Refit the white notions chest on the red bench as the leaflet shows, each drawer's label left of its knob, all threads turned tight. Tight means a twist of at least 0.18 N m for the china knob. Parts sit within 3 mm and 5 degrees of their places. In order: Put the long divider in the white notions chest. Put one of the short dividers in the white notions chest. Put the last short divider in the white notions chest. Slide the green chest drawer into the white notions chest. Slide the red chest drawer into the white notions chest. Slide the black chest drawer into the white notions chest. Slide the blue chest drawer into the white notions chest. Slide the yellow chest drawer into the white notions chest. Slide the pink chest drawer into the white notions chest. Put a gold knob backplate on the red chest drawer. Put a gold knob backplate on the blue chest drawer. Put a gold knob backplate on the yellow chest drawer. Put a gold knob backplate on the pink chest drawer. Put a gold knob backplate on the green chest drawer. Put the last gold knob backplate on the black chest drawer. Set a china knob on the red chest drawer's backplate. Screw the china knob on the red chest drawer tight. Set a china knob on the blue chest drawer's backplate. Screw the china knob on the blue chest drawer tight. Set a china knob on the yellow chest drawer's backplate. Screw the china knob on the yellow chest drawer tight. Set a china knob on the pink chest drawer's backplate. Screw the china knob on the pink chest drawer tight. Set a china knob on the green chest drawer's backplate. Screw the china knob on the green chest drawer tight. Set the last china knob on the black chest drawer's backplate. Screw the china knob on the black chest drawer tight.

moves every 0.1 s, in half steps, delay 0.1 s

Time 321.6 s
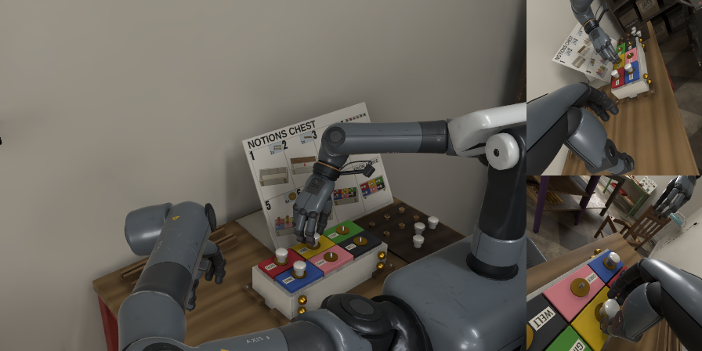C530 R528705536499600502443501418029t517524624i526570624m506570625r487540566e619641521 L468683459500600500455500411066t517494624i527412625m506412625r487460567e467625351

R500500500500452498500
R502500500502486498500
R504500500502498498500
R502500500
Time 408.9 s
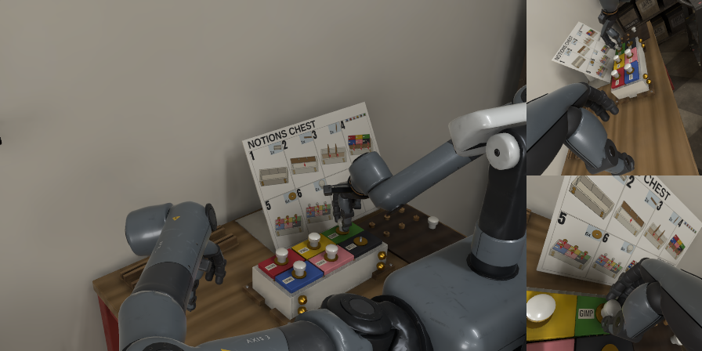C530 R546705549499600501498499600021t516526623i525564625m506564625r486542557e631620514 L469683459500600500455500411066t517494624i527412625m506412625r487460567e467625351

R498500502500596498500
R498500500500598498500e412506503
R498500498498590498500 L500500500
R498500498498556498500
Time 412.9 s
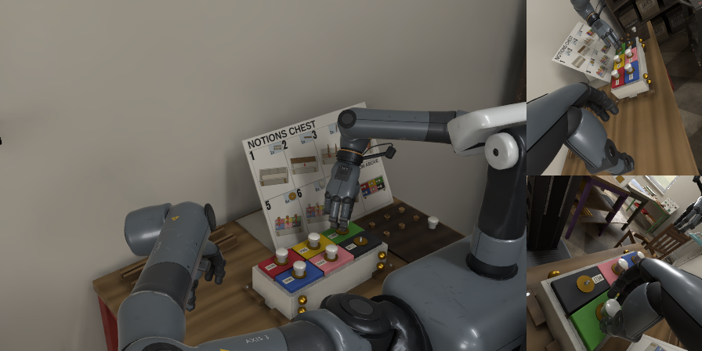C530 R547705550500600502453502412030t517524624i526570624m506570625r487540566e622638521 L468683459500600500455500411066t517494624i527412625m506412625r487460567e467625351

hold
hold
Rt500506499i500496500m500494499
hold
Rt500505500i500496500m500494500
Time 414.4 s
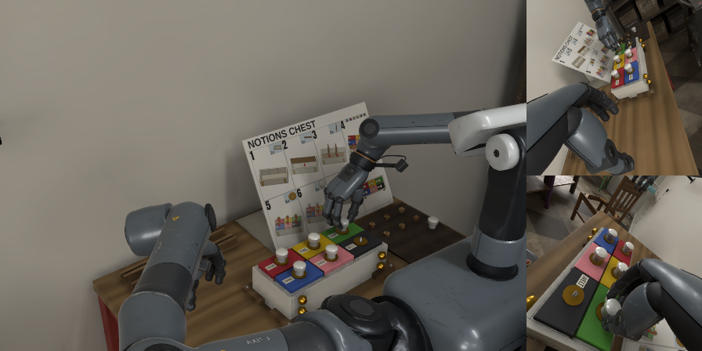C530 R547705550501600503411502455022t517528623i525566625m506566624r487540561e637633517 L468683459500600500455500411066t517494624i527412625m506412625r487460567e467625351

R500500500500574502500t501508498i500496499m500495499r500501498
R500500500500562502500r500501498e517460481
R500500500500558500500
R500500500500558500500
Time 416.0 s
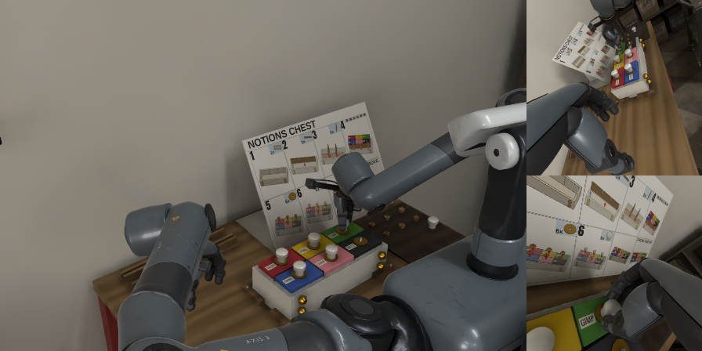C530 R546705549499600502534499594021t517527623i525565624m506565625r486543557e622625518 L468683459500600500455500411066t517494624i527412625m506412625r487460567e467625351

R500500498498574500500e440508500
R498500498498536498500
hold
hold
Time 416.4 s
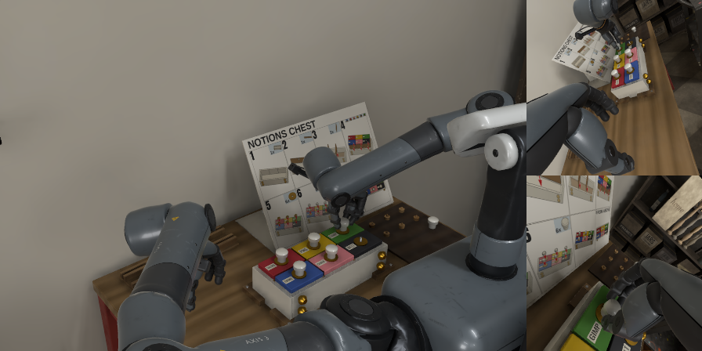C530 R546705550500600502577499564021t517528623i525566624m506565625r486543557e610626518 L468683459500600500455500411066t517494624i527412625m506412625r487460567e467625351

R500500500
R500500500500496500500t501504499i500499499m500498499
R500500500500490500500t499500500i500500501m500499500
R500500500500472500500t500499500i500501500m500501500
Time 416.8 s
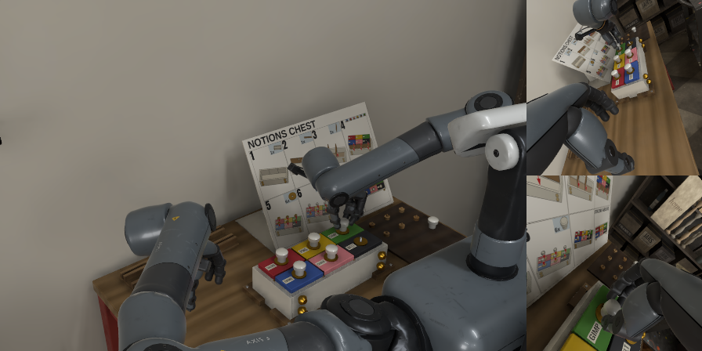C530 R546705549500600502576499565021t517527623i525566624m506565625r486543557e610626518 L468683459500600500455500411066t517494624i527412625m506412625r487460567e467625351

R500500500500448500500t500498500i500501500m500502500
R502500500500426502500t500498500i500502500m500503500
R502500500500408500500t500498500i500502500e580488493
R502500498500398500500
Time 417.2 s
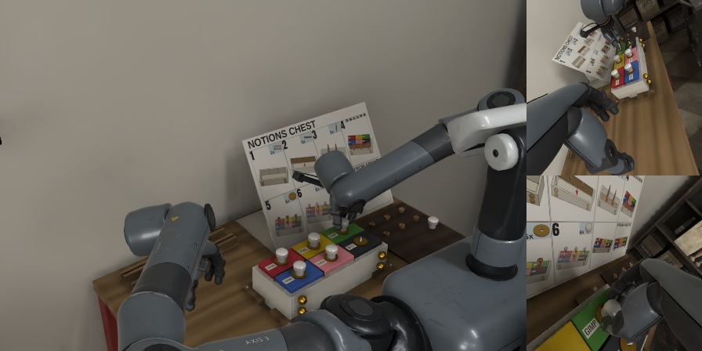C530 R546705549500600502548498588025t517525623i525567625m506567625r486543557e618625518 L468683459500600500455500411066t517494624i527412625m506412625r487460567e467625351

R500500498498394500500
R502500498498394500500i500501500m500502500r500499504e591502477
R502500500500394502500r500498506
R502498500500402502500r500498507
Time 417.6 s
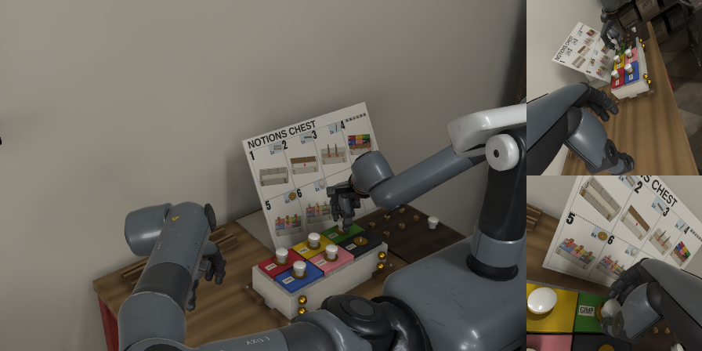C530 R546705549501600501471499596028t517524623i526569625m506569625r486543558e637625514 L468683459500600500455500411066t517494624i527412625m506412625r487460567e467625351

R502498500500414502500r500499505e535488481 L500500500
R502500502498420500500r500499504
R500500502498430500500
R500500504500440500500
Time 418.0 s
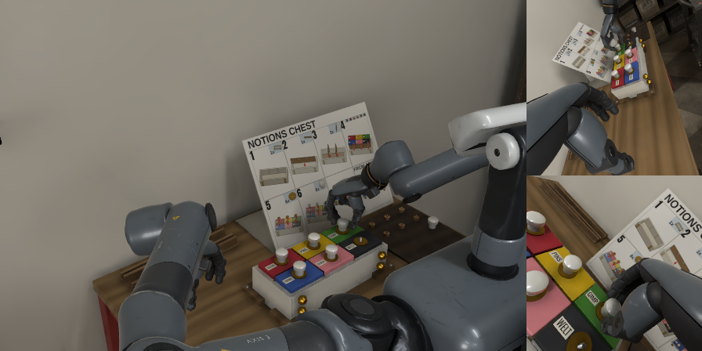C530 R547705549501600502417500556029t517524623i526569625m506570625r487540565e646622510 L468683459500600500455500411066t517494624i527412625m506412625r487460567e467625351

R502498504502446500500
R502498500500446500500e496520510
R500500498500438500500e499548518
R500500500500430500500e491562524
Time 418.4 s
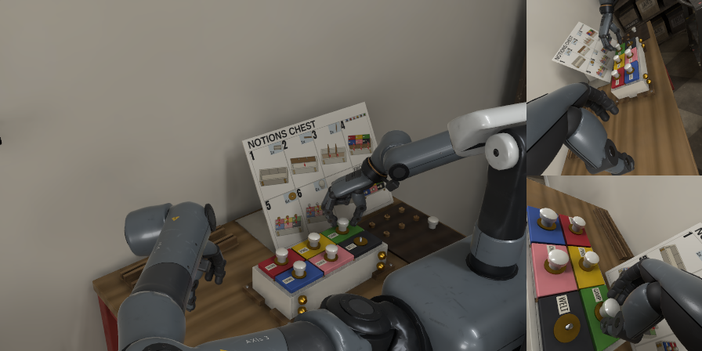C530 R547705550500600503401500516029t517524623i526569625m506570625r487540566e644622511 L468683459500600500455500411066t517494624i527412625m506412625r487460567e467625351

R500500500498426500500
R500500498498414500500
R500500498500400500500
R500500500500394498500e415532525
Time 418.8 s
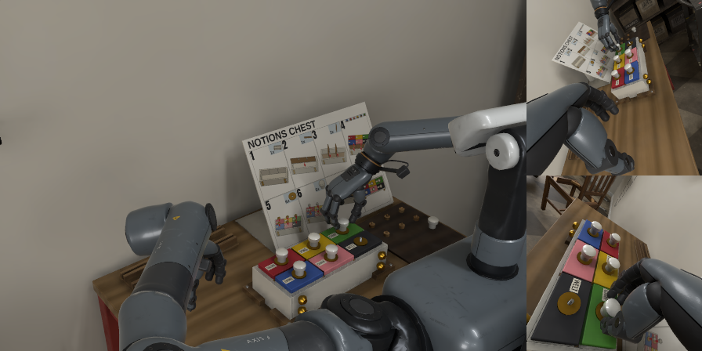C530 R547705550500600502408501460029t517524623i526569625m506570625r487540566e639634516 L469683459500600500455500411066t517494624i527412625m506412625r487460567e467625351

R500500502500402498500
R500500500500438498500
hold
hold
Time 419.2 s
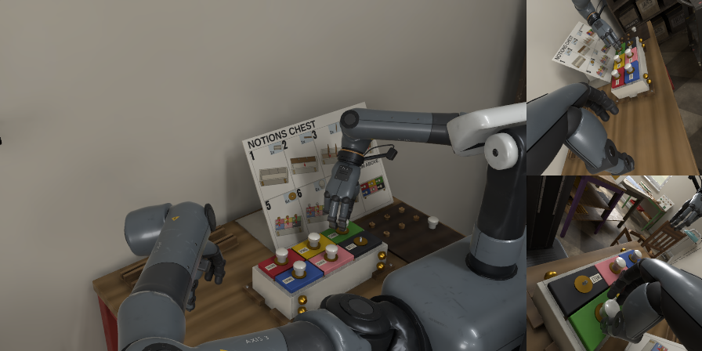C530 R547705549500600502452501412029t517524623i526569625m506570625r487540566e624640521 L468683459500600500455500411066t517494624i527412625m506412625r487460567e467625351

hold
R500500500500500500500
hold
Rt500504500i500495500m500494499
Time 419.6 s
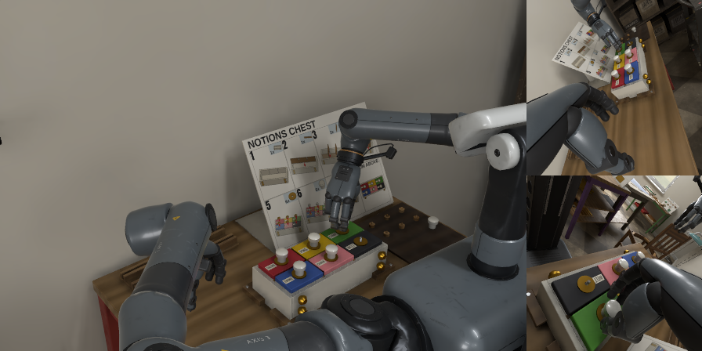C530 R547705549500600502453502412029t517524623i526569625m506570625r487540566e623640521 L468683459500600500455500411066t517494624i527412625m506412625r487460567e467625351

R500500500
Rt500504500i499495500m500494500
Rt500499500i500499500m500499500
Rt501504499i500498499m500499499
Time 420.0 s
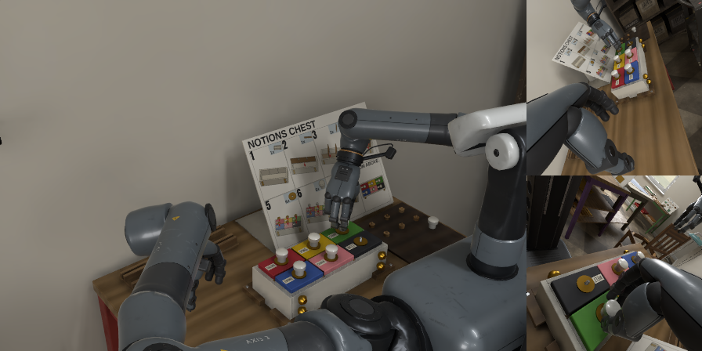C530 R547705549500600502453502412023t517526624i525565625m506565625r487540566e623640521 L468683459500600500455500411066t517494624i527412625m506412625r487460567e467625351

Rt501508498i500496499m500497498r500500497
R500500502500514500500
R500500500500540500500m500496499r500500497e536486493
R500500500500566500500t500505499m500497499r500500497
R500500500500584500500r500500497
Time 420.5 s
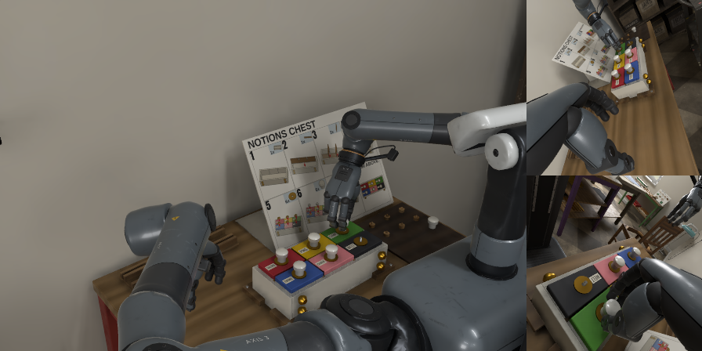C530 R547705550500600502441502419021t517527623i525565625m506565624r487540563e626639520 L468683459500600500455500411066t517494624i527412625m506412625r487460567e467625351

R500500500500592500500t501506499r500500497e573464474
R500502500502594500500r500500497
R500502502502586500500t501507499i500496499m500497499r500501498
R500500500500572502500r500501498e531462477
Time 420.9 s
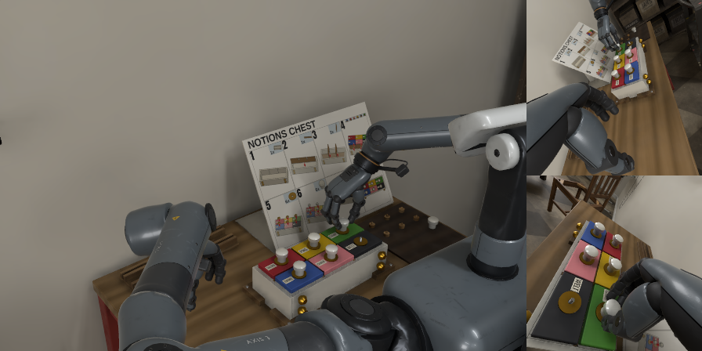C530 R547705550501600503404502473021t516527623i525565625m506565624r487540560e641632515 L468683459500600500455500411066t517494624i527412625m506412625r487460567e467625351

R500502500500564502500
R500502502500562502500r500501499
R500502500500560500500e510484490
R500502500500560500500
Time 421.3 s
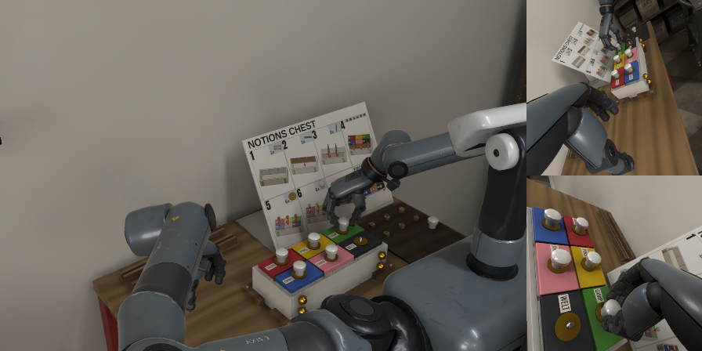C530 R547705549500600502403500524021t516527623i525565625m506565624r487541558e646625511 L468683459500600500455500411066t517494624i527412625m506412625r487460567e467625351

R498502500500562502500r500501499
R498502502500574502500
R500502502500586500500
R498502502502594500500e455504521
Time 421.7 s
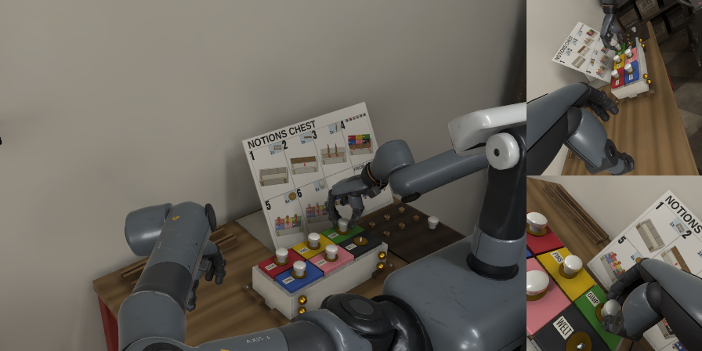C530 R547705549500600501425499566021t516527623i525564625m506565624r486542557e647626511 L468683459500600500455500411066t517494624i527412625m506412625r487460567e467625351

R498502504502596500500
R498500504500598500500
R500502504500598498500e415500523
R498502502500598498500t503507498
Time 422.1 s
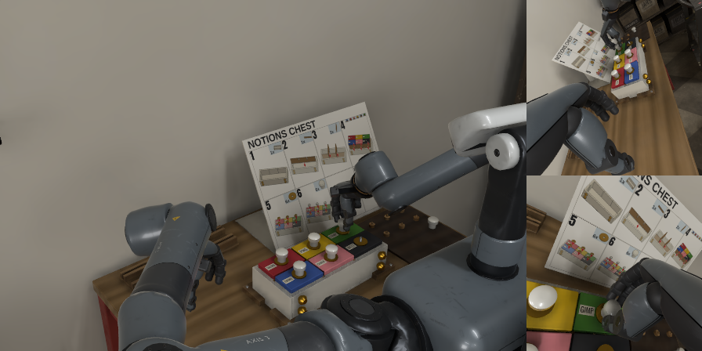C530 R546705549499600502487498599021t515527623i525564625m506565624r486542557e636627516 L468683459500600500455500411066t517494624i527412625m506412625r487460567e467625351

R498502502500598498500
R500502502500598498500e414508507
R500500502498594498500
R500500500498560498500
